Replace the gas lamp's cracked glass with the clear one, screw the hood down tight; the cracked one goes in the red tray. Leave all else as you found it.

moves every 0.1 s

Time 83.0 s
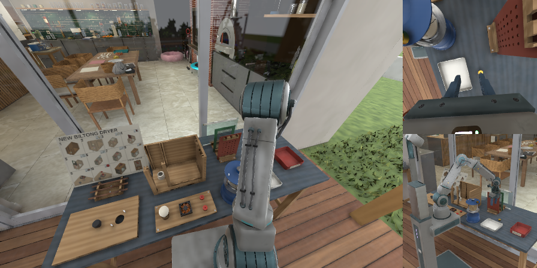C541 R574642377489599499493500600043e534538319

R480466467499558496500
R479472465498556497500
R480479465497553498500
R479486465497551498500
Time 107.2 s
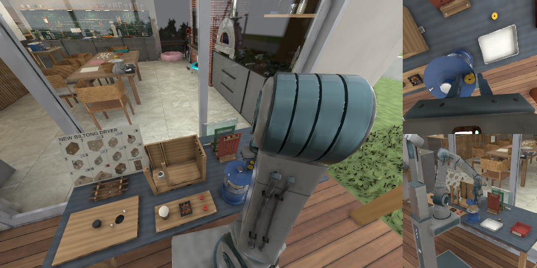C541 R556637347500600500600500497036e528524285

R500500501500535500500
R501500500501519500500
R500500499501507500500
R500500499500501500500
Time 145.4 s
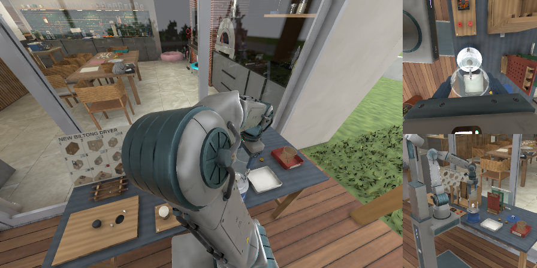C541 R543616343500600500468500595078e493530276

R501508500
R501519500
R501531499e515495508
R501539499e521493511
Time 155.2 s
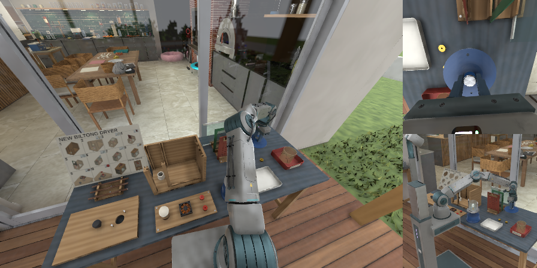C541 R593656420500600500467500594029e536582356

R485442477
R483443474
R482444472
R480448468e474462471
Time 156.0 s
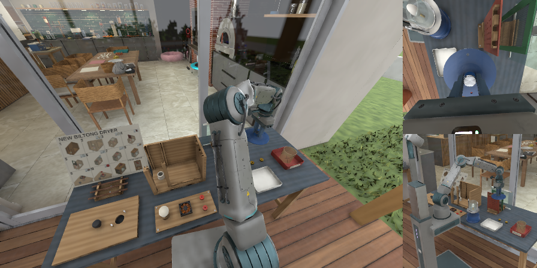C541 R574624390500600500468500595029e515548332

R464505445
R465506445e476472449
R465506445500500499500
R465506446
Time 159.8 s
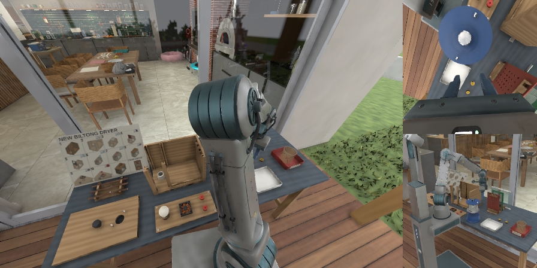C541 R559630362500600500421500561043e508531300

R535516541500465500500e512523556
R536527543500461500500e523525556
R536535542500460500500
R533540540500460500500
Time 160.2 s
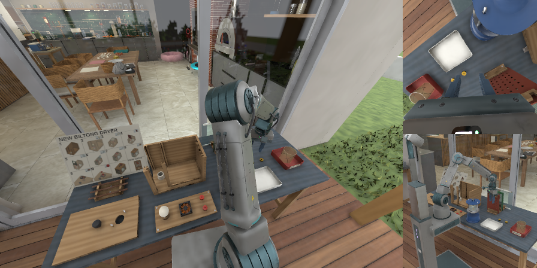C541 R573641379500600499401500511043e516541323

R532543539501460500500
R528548533501459500500
R523553526501458499500e530532533
R514556516501460499500e525530527
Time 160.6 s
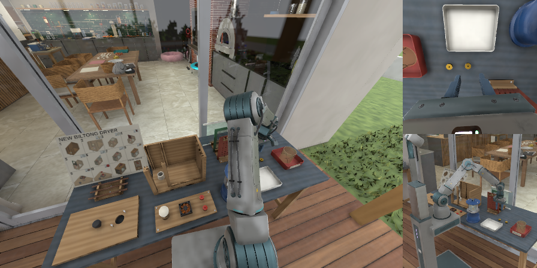C541 R584662392500600499411499454043e530554339

R506556508501464499500e521525520
R502545501501472499500e516518513
R500531500501480500500
R499516500500489500500
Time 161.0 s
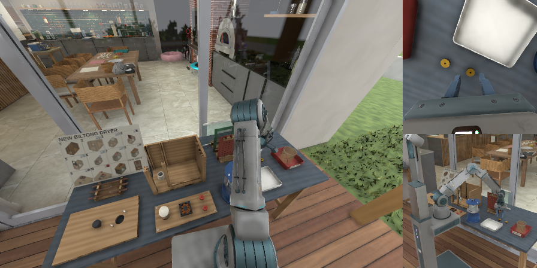C541 R585678393499600500433500426043e537562345

hold
R500500500
hold
hold
hold
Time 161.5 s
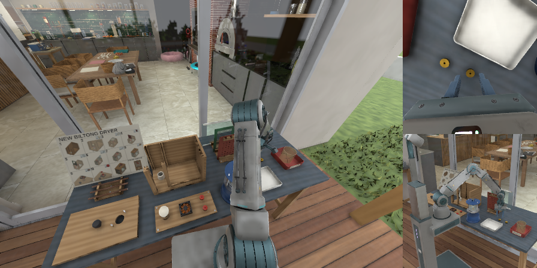C541 R585679393500600500434500425043e538563346

R499509499
R498518499
R499523500
R500520500
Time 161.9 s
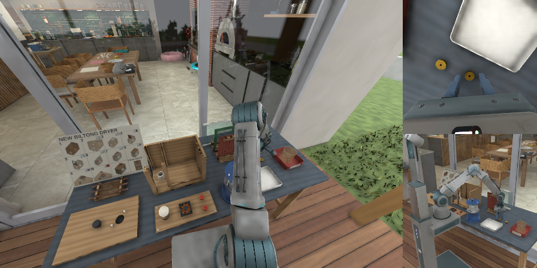C541 R584685393500600499434500425043e539566348

R500512500
hold
R500500500
R500500500501500500460
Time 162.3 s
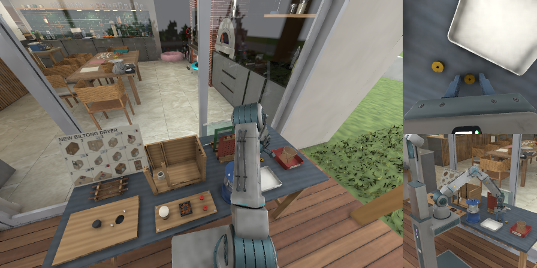C541 R584688393500600500434500425043e539568349

R500500500500500500460
R500500500500500500472
hold
hold
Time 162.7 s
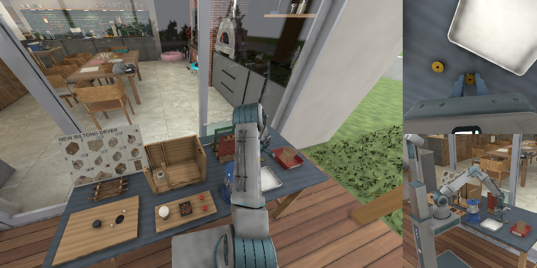C541 R584688393500600500434500425024e540568349

hold
R500490500500497500500
R500477500500492500500
R500460500500483500500e495476484
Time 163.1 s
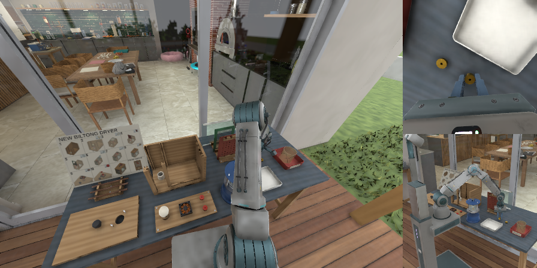C541 R584682393500600500440500420024e539565347

R499447499500476500500e495470478
R496438497500470500500
R493437492500467500500
R483442483500466500500
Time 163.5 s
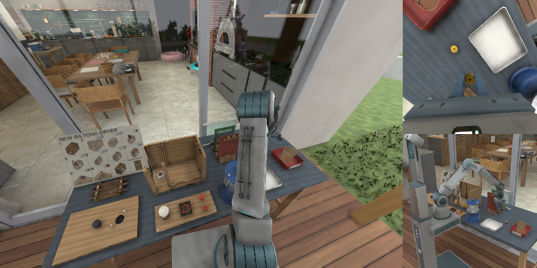C541 R582657391500600501479501402024e538551336

R473449474499467500500
R466454467500467500500
R464458464500468500500
R463460462499468500500
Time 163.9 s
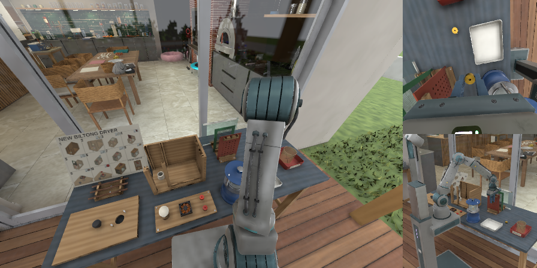C541 R569639377500600501525501403024e534535315

R461462461499468500500
R459470459499468500500
R457480456499468500500
R454491454499468501500
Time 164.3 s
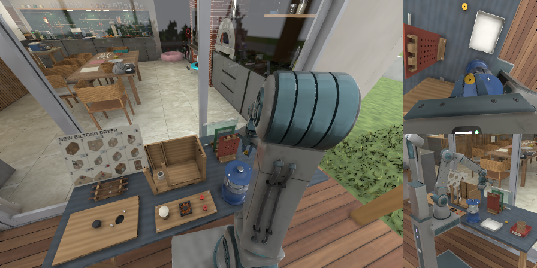C541 R552628360501600500565500424024e531525290

R453496454500468501500
R455499455500470501500
R458499458499472500500
R468500468499479500500
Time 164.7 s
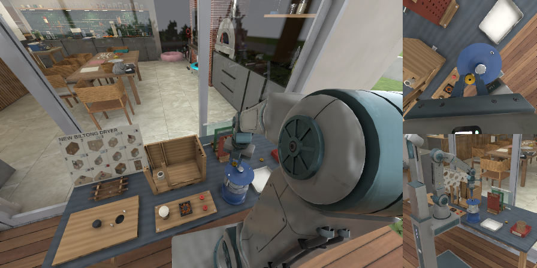C541 R535627343501600500590500457024e532523270

R479500478499486500500
R490500490499493501500
R496500497
R499500500
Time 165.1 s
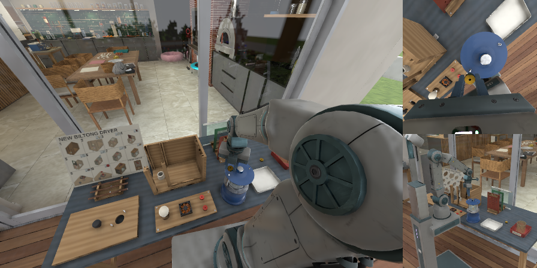C541 R531627339500600500594500466024e533523264

hold
R500501500501499500500
R500506501501495500500
R500511501500490500500
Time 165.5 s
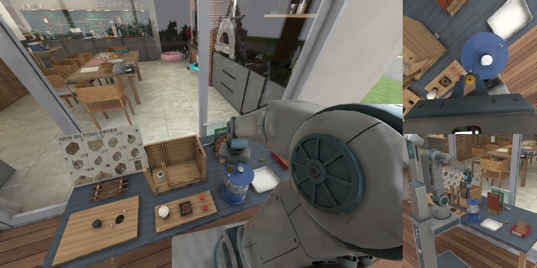C541 R531629339500600500595500470024e533523264

R501514501500488500500
R501515500500489500500
R501513500500493500500
R500512500
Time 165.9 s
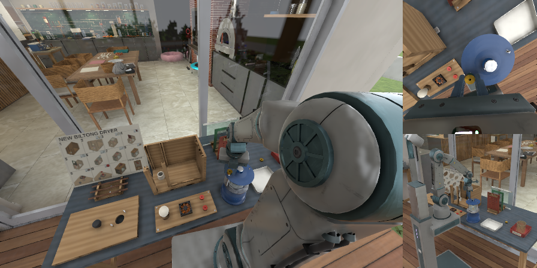C541 R531634339500600500599500483024e532523269

R500510500
R500509499
R500506500
hold
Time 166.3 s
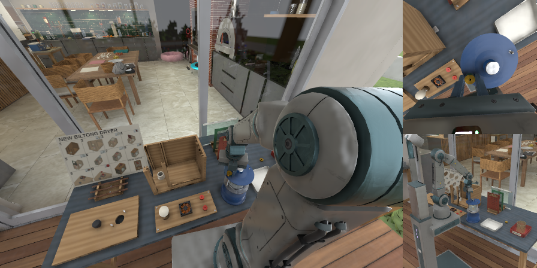C541 R531637339500600500599500483024e531523271

hold
R500502500500522500500
R500502500500544500500
R500502500500556500500
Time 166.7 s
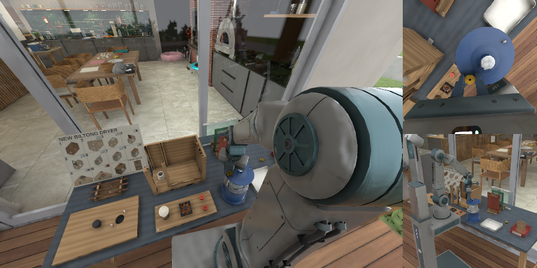C541 R531637339500600500585500447024e531523271

R500502500500557500500
R500502500500557501500
R499502500500557501500
R499502500500557501500
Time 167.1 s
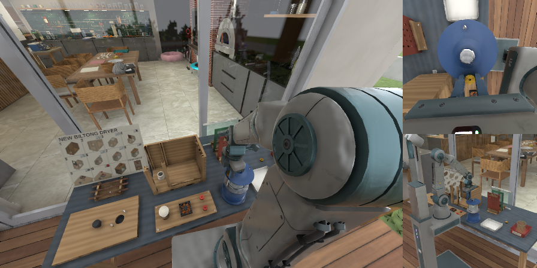C541 R531637339500600500522500402024e531523271

R499502500500557500500
R499502500500557501500
R500502500500557501500
R500502500500557501500
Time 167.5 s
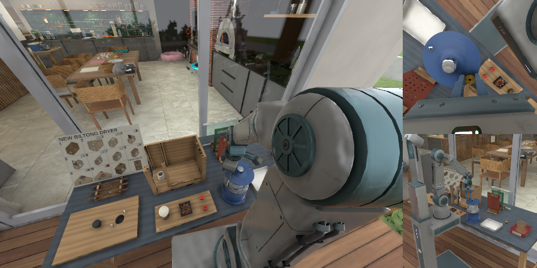C541 R531637339500600501446501416024e531523271

R500501500500558501500
R499501500500558501500
R499501500499557501500
R500501500499557501500
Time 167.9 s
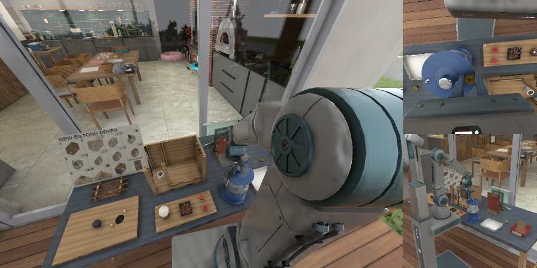C541 R531637339500600500402500479024e530523271

R500501500500557501500
R500501500500557501500
R500501500500557501500
R500501500500558501500
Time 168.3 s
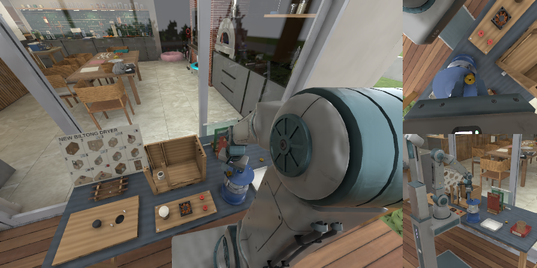C541 R531637339501600500417500555024e530523271

R500501500500557501500
R500501500500557501500
R500501500500557501500
R500501500500557501500
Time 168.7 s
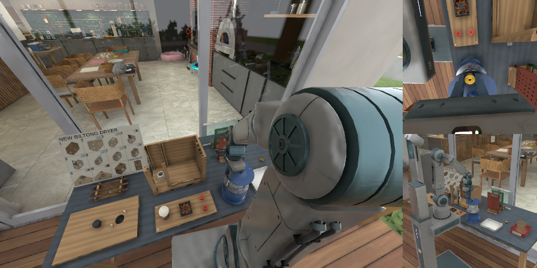C541 R531637339500600500481500598024e530523271

R500501500500557501500
R500501500500558501500
R500501500500558500500
R500501500500557500500
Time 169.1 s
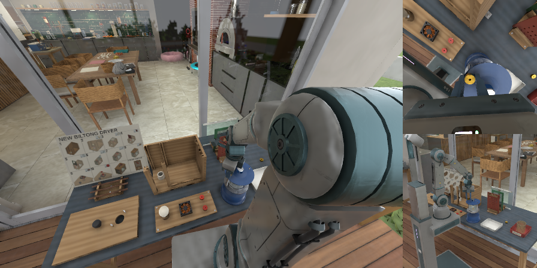C541 R531637339500600500557500582024e529523271

R500501500500557501500
R500501500500557501500
R500501500500554500511
R500501500500535500500
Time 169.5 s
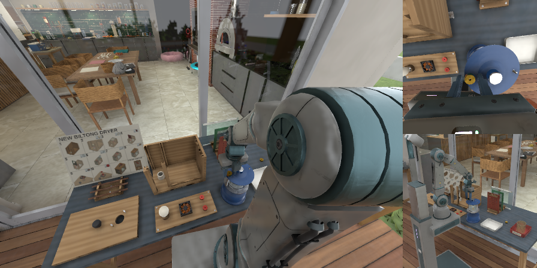C541 R531638339501600500598499521035e529523271

R500500500500515500500
hold
R500499500500496500500
R500500500500476500500
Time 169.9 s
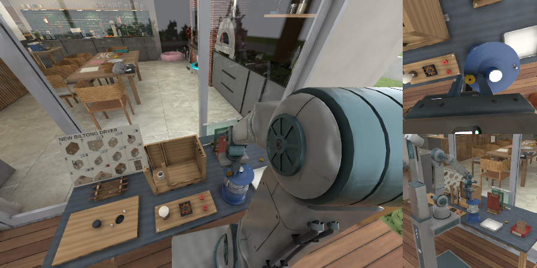C541 R531638339501600500598499520035e529523271

R500500500500455500500
R500500500500444500500
R500500500500441500500
R500500500500441500500
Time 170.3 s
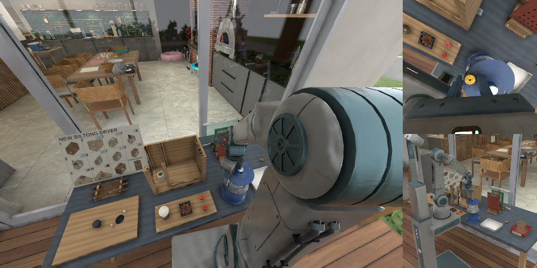C541 R531638339500600500555500583035e529523271

R500500500500441500500
R500500500500441499500
R500500500500440499500
R500500500500440500500
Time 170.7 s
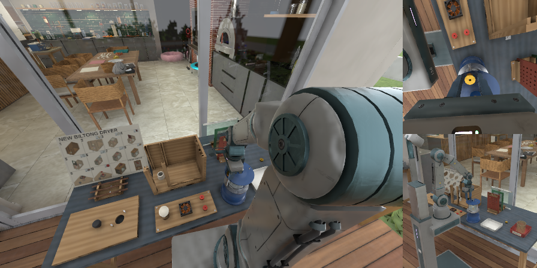C541 R531638339500600500475500597035e530523271

R500500500500441500500
R500500500500441500500
R500500500500440500500
R500500500500440500500
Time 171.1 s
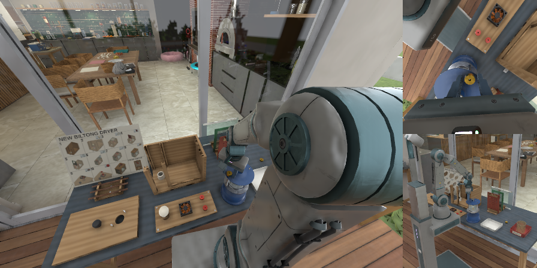C541 R531638339500600500411500546035e530523271

R500500501500441499500
R500500500501441499500
R500500500500441500500
R500500500500440500500
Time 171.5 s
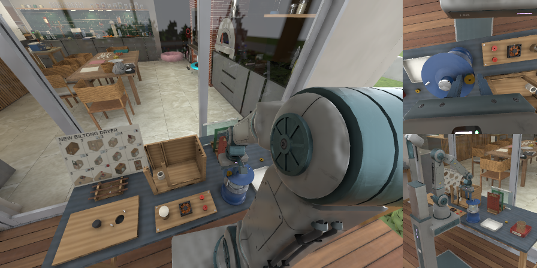C541 R531638339500600500406500466035e530523272

R500500500500440500500
R500500500500441500500
R500500500500441499500
R500500500501441499500
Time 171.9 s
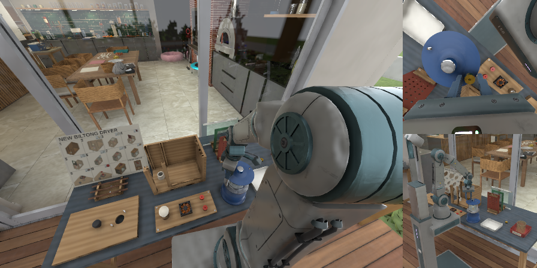C541 R531638339500600500463500407035e530523272

R500500500501440500500
R500500500500440500500
R501500500500441499500
R500500500500441499500
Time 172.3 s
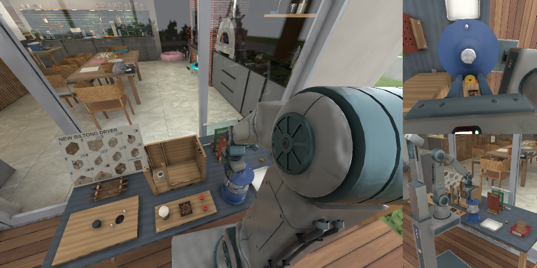C541 R531638339500600500544500410035e531523272

R500499500500441500500
R500500500500441500500
R500500500500444500500
R500500500500463500500
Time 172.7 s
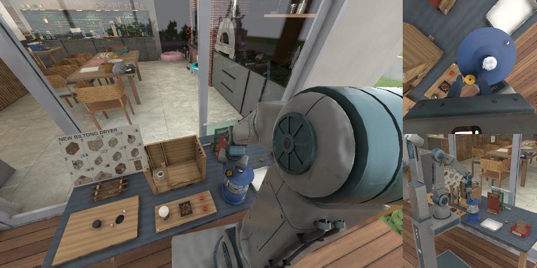C541 R531638339500600500595500468035e531523272

hold
hold
hold
hold
R501499500501500500465
